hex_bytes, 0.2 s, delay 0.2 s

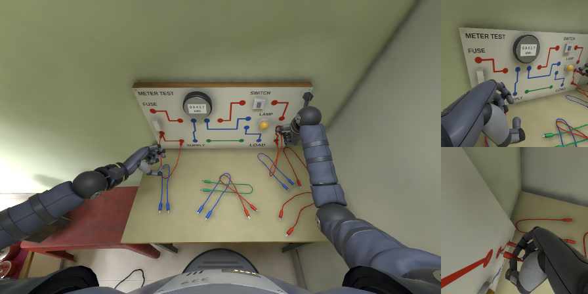R 265 546 509, -54 69 48, 79 61 2, 1, tips 19 34 106, 18 56 108, 7 45 63, -10 43 56, -22 42 51. L -203 502 325, 67 72 19, 0 26 -97, 16, tips 17 -25 106, 17 -69 108, 7 -43 74, -10 -40 66, -21 -39 60. Base. Head 0 52. Camera 694, 0 78 62, 100 0 0

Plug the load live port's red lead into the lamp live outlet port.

80C803803800800800FFF800800800800800800800800800800800800800800800800800800800800800D38800800800800800800800800800800800800800800800800800800800800
